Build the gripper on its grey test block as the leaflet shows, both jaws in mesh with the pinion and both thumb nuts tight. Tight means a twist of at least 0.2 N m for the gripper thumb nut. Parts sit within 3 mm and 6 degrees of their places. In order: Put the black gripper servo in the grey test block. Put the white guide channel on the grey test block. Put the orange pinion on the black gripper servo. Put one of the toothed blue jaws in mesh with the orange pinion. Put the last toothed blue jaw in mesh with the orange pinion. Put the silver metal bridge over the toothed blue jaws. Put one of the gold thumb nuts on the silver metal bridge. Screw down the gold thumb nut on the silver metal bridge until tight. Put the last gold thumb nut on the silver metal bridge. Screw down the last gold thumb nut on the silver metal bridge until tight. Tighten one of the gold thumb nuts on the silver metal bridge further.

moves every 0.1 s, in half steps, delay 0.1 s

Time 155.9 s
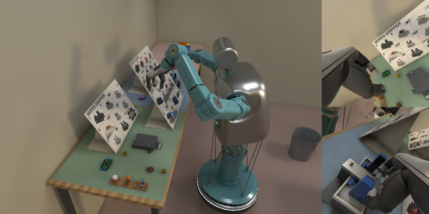C535 R515742698511599499479502402011t518528607i518565608m506544563e568682685 L489649498500600500600500495014t515474624i515432626m507457574e545643447

Rt500505498i501494497
Rt500501500i500499500
Rt500499500i500501500
Rt500498500i500502500
Rt500497500i500502500
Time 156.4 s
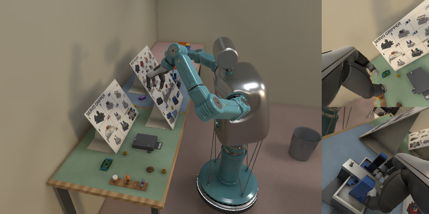C535 R515742698511599499479502402012t518528607i517565608m506544563e568682685 L489649498500600500600500495014t515474624i515432626m507457574e545643447

Rt500497500i500503500
Rt499496500i499505500m500499504
Rm500500506
Rt499499499i499502499m500500506
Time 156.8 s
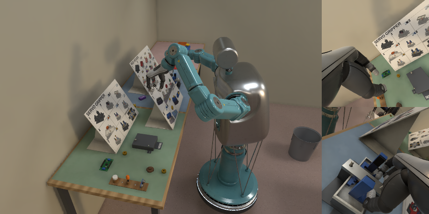C535 R515742698511599499479502402018t517523607i517570608m506543565e568682685 L489649498500600500600500495014t515474624i515432626m507457574e545643447

Rm500500506
R500496500m500500505
R500490500m500500502
R500478500m500500503
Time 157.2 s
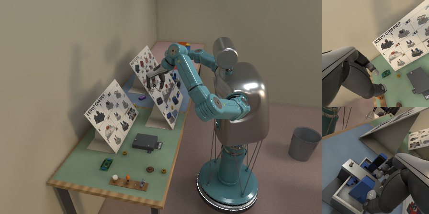C535 R515742698511599499479502402019t517523606i517571607m507543571e568682685 L489649498500600500600500495014t515474624i515432626m507457574e545643447

R500464500
R500448500
R500432500
R500428500
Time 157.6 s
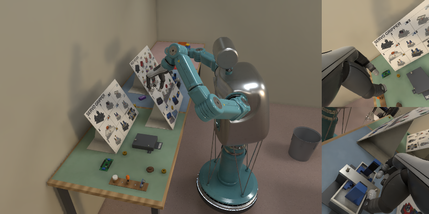C535 R515734698511599499479502402019t517523606i517571607m506543574e569680685 L489649498500600500600500495014t515474624i515432626m507457574e545643447

R499434498
R500452500
R500478500
R500496500
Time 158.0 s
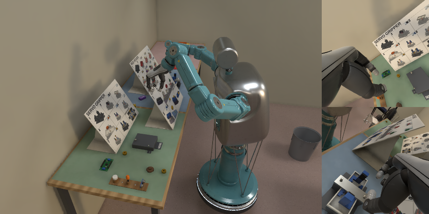C535 R515720698510599499479502402019t517523606i517571607m506543574e570675685 L489649498500600500600500495014t515474624i515432626m507457574e545643447

hold
hold
R490470493500506500500 L502506493500510500500t500505500i500495499
R479438483500514500500e499472498 L502518485500522500500t500507500i500493499
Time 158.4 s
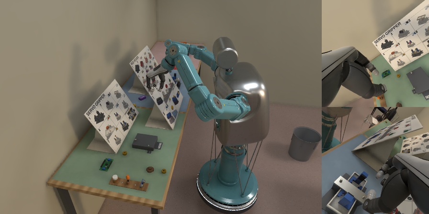C535 R515720698511599499478502402019t517523606i517571607m506543574e570675685 L489649498500600500600500495014t515474624i515432626m507457574e545643447

R464418468501524502500 L504548470500530500500i500494500
R454412461499534502500 L505574459500534500500
R450412456499538502500 L507584457500536500500e541562439
R448414454501538504500 L507586457502538499500
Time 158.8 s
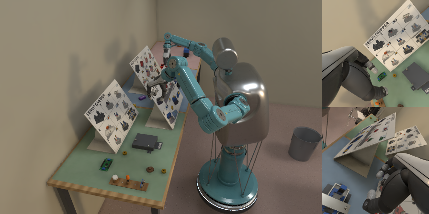C535 R507702691509600497459501409019t517523606i517571607m506543574e569670685 L490661492500600500596500472024t515480624i515426626m507457574e548652439

R448416454501538504500 L509588458502538499500
R448418454501540504500 L507588459500536500500
R453420451501540504500 L508586460500536500500
R462424444501538504500 L510584462500536500500
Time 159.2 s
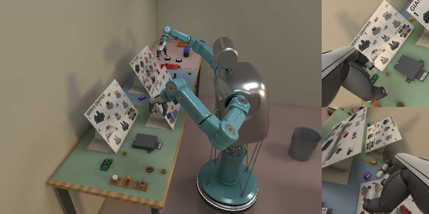C535 R495684681506600496435501424019t517523606i517571607m506543574e568663683 L492679483500600500585500447024t515481624i515426626m507457574e558664429

R470430438501538504500 L510584460500536500500
R475434432501538504500 L508584462500536500500
R483438426501540502500 L508584462500536500500
R492444421502540501500 L508584460500536500500
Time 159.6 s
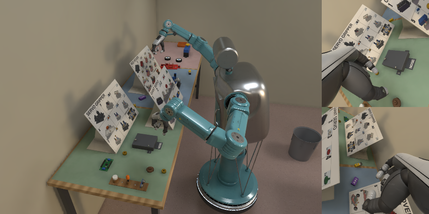C535 R489669667503600496416500445019t517523606i517571607m506543574e568658682 L494697475500600500568500426024t515481624i515426626m507457574e567672424

R501450415502538501500e504468491 L508584460500538500500
R506454409502538501500e503464487 L508584462500538500500
R512458403501538502500e497460482 L508584462500536500500
R516462400501538502500 L510584462500536500500
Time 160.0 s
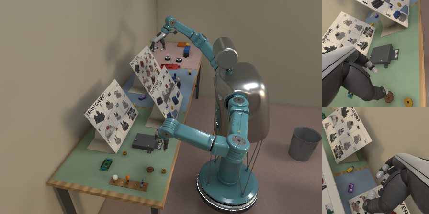C535 R490658645501600498403500474019t517523606i517571607m506543574e568649678 L496718466500600501542501409024t515481624i515426626m507457574e571677423

R518464401502538499500 L508580462498536501500
R518464408502536499500 L507576467498532501500
R514470423500530500500 L507562473500526500500
R510480445500522500500 L505544480500520500500e485504504
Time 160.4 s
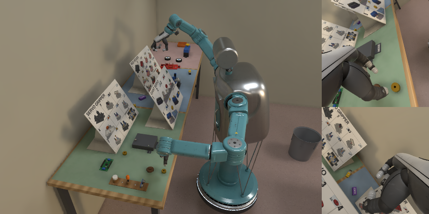C535 R494651628500600500400500498019t517523606i517571607m506543574e565641673 L498732459500600500522501403024t515481624i515426626m507457574e569680423

R505490472 L501522489
L499506498498504501500
R500498500500500500500
hold
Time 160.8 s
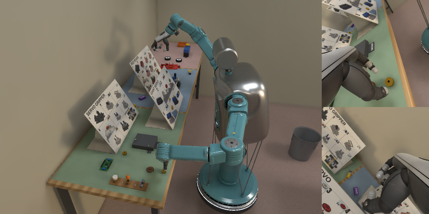C535 R495649623500600500400500505019t517523606i517571607m506543574e562637668 L498736457500600500515500401024t515481624i515426626m507457574e568680424

R500500500 L500504500
Re506494500 L498526509500496500500
L499550517500492500500
L498558515500492500500
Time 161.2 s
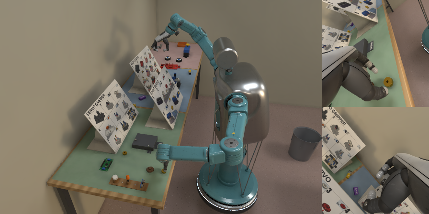C535 R495649623500600500400500505019t517523606i517571607m506543574e563636668 L498742459500600500518500402024t515481624i515426626m507457574e567681424

L500552508
L499538504
L501524502
L500510500
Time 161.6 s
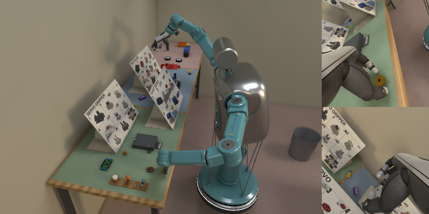C535 R495649623500600500400500505019t517523606i517571607m506543574e563636668 L498750460500600500520500402024t515481624i515426626m507457574e566683424

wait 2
Lt500496500i500504500
Lt500494500i500506500
Li500506500
Lt500495500i500506500
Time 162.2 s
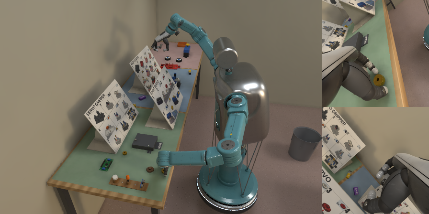C535 R495649623500600500400500505019t517523606i517571607m506543574e563636668 L498751460500600500520500402020t515478624i515429626m507457574e566684425

Lt500496500i500506500
Lt500496500i500506500
Lt500496500i501507500
Lt500499500
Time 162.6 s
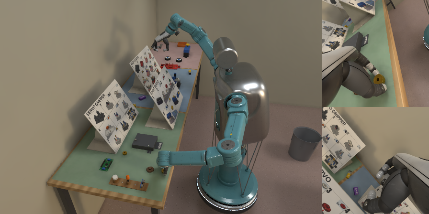C535 R495649623500600500400500505019t517523606i517571607m506543574e563636668 L498751460500600500520500402012t515473624i515435626m507457574e566684425

Lt500496499i501506498
Lt500491497i501510496m500500497
Lt501486496i502513495
Lm500500497
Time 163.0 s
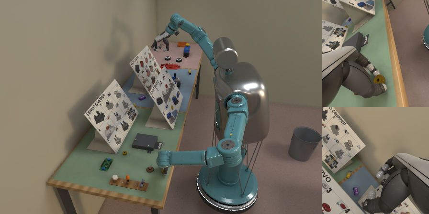C535 R495649623500600500400500505019t517523606i517571607m506543574e563636668 L498751460500600500520500402010t515473624i516438625m507457573e566684425

Lt502486496m500500497
Lm500500497
Lm500500497
L500498500
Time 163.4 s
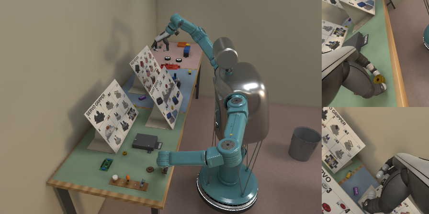C535 R495649623500600500400500505019t517523606i517571607m506543574e563636668 L498751460500600500520500402009t515472624i516438625m507456569e566684425

L500486500t501487497m500500497
L500468500
L500444500
L501426504500498500500m500500497
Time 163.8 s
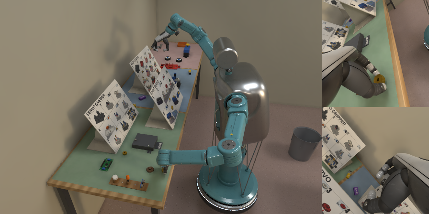C535 R495649623500600500400500505019t517523606i517571607m506543574e563636668 L498748460500600500520500402009t515472624i516438625m507456566e567683424

L505416519499490498500
L509414541499484498500
L513420561500476500500m500499499
L517432574500470500500
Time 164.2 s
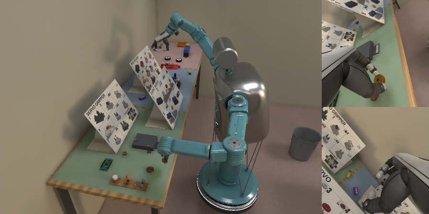C535 R495649623500600500400500505019t517523606i517571607m506543574e563636668 L499731464500600500526500403009t515472624i516438625m507456563e570679423

L519442582502466499500
L517448584502464499500
L518452586502464499500
L518454588502464499500e474484509
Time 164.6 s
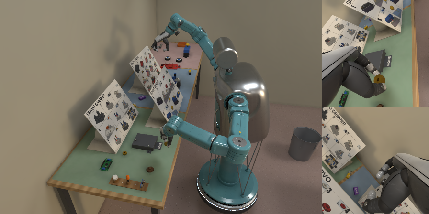C535 R495649623500600500400500505019t517523606i517571607m506543574e563636668 L502716483500600499551499414010t515472624i516438625m507455563e571677423

L520454588502464499500e463482515
L519456584500466500500e452480520
L517462576502468499500e450476522
L513466563502474499500e453476524
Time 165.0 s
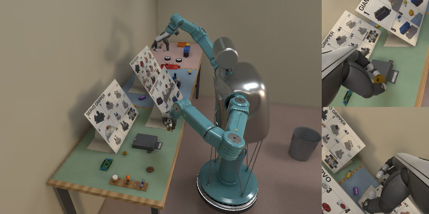C535 R495649623500600500400500505019t517523606i517571607m506543574e563636668 L506708500500600499569499428010t515472624i516438625m507455563e564674425

L508480537502484499500
hold
hold
hold
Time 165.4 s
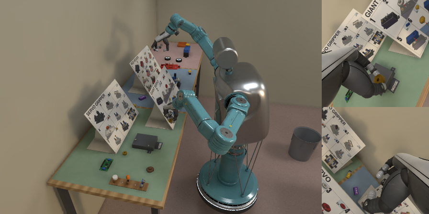C535 R495649623500600500400500505019t517523606i517571607m506543574e563636668 L508703508500600500578500437010t515472624i516438625m507455563e557670429

Lt502486496
hold
B500498499
B498491495
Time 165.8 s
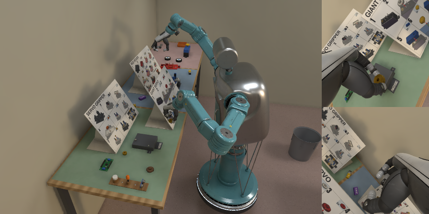C535 R495649623500600500400500505019t517523606i517571607m506543574e563636668 L508703508500600500578500437010t516472624i516438625m507455563e557670429

B496481490
B494471485
L502498506498500501500 B492462481
B490454477
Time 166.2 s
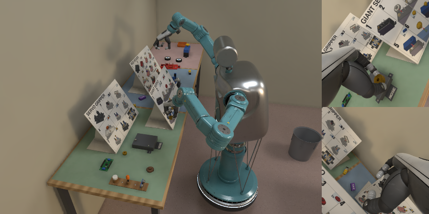C535 R499649633500600500400500508019t517523606i517571607m506543574e568636677 L508703519500600500576500435009t516471624i516438625m507455563e556671438

B488447473
B487442470
B486438468
B486436467
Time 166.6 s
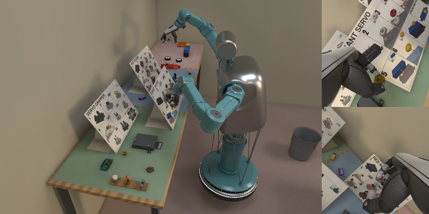C535 R512649666500600500401500516019t517523606i517571607m506543574e585636703 L513703550500600500570500429009t516471624i516438625m507455563e553670466

B485435466
B485436467
B486438468
B487442470
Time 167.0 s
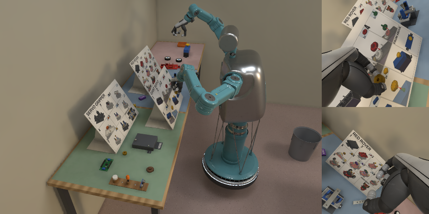C535 R533649705500600500403500526019t517523606i517571607m506543574e609636734 L521703590500600500563500422009t516471624i516438625m507455563e553670502

B489447473
B490454476
B492462480
L499500496 B494471485
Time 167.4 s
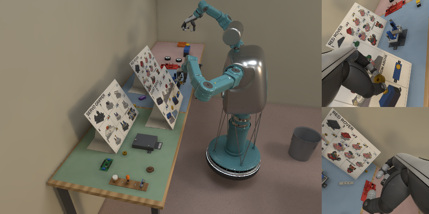C535 R555649738500600500406500535019t517523606i517571607m506543574e635636762 L533703625500600499555500417009t516471624i516438625m507455563e556670536

B496480490
B498490495
hold
hold
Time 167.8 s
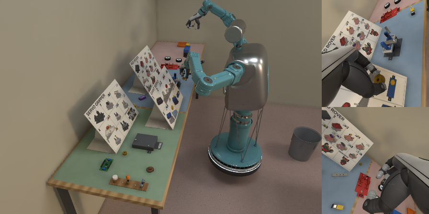C535 R562649747500600500407500537019t517523606i517571607m506543574e641636767 L537703634500600499553500415009t516471624i516438625m507455563e557670543

hold
hold
hold
hold
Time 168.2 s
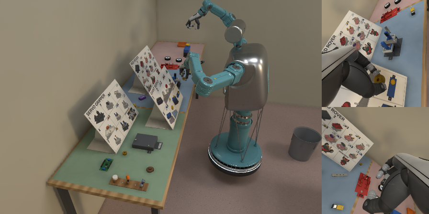C535 R561649746500600500407500537019t517523606i517571607m506543574e640636767 L536703634500600500553500415009t516471624i516438625m507455563e557670542

L499500504500498500500
L497506528500490500500
L496512553500480500500
L494516576500472500500
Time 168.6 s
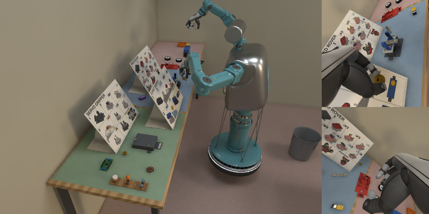C535 R561649746500600500407500537019t517523606i517571607m506543574e640636767 L536704638500600500557500418009t516471624i516438625m507455563e553670548

L493516587500468500500
L495518593501466502500
L495518593501466502500e456486616
L493518593501466502500e466484617
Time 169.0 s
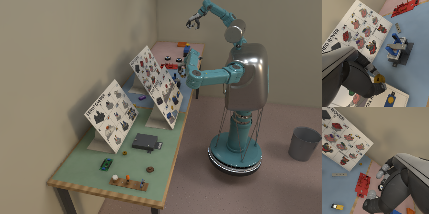C535 R561649746500600500407500537019t517523606i517571607m506543574e640636767 L534707654500600499573499431009t516471624i516438625m507455563e543668564

L493518593501466502500
L495520593501466502500
L495524593502466499500
L492530591502466499500
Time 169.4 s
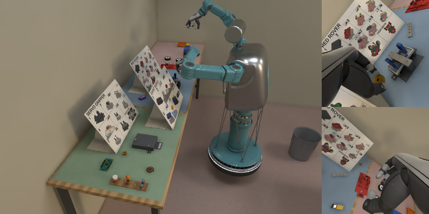C535 R561649746500600500407500537019t517523606i517571607m506543574e640636767 L533711673500600499588500452009t516471624i516438625m507455563e537666590

L493540587501466502500
L496554568501474502500e514524587
L498566544501484502500e512528557
L498562521
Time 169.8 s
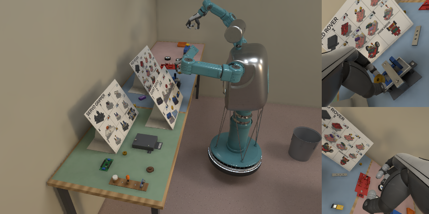C535 R561649747500600500407500537019t517523606i517571607m506543574e640636767 L532720691500600500596499473009t516471624i516438625m507455563e539670613

L500550506500498500500
L500528500
hold
hold
